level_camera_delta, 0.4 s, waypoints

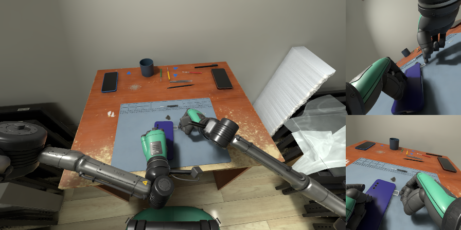R 31 483 308, -47 88 8, 4 -7 100, 0, tips 21 44 80, 17 49 125, 6 43 74, -10 40 66, -22 39 60. L -51 479 260, -11 80 59, 15 60 -79, 0, tips 21 -44 80, 17 -49 125, 6 -44 74, -10 -40 67, -22 -39 60. Base. Head 0 44. Camera 1259, 0 80 60, 100 0 0

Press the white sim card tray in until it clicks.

R491500501500500500500t500500500i500498500m500500500r500500501l500500501 L499507500499500501500t500500501i500503499m500500501r500500500l500500501 B500500500 E500500
